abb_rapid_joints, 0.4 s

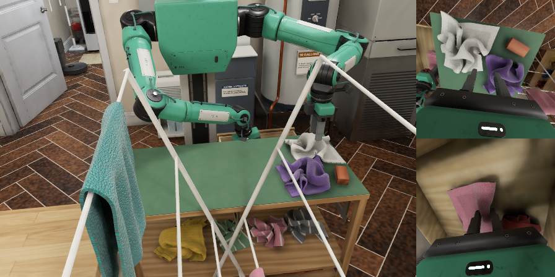R joints 64 -5 -115 94 53 -56 114, 330 200 702, 1 30 -95, -1 -95 -30, 23. L joints 71 55 -70 98 -100 95 130, 600 343 960, 0 0 -100, 100 -2 0, 41. Torso joints 651. Base. Camera 1498 -81 1531, -85 7 -53, 10 99 -4
T_ROB_R: MoveAbsJ [63.9,-5.0,-115.1,93.7,53.0,-55.6,113.7], vmax, fine, tool0;
T_ROB_R: g_MoveTo 22.8;
T_ROB_L: MoveAbsJ [71.4,55.1,-70.5,98.1,-99.9,95.5,129.8], vmax, fine, tool0;
T_ROB_L: g_MoveTo 40.9;
Set_torso [651.0];
Set_base [0.0,0.0,0.0];

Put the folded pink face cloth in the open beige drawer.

T_ROB_R: MoveAbsJ [64.2,-5.2,-115.0,93.9,53.6,-56.4,113.6], vmax, fine, tool0;
T_ROB_R: g_MoveTo 23.7;
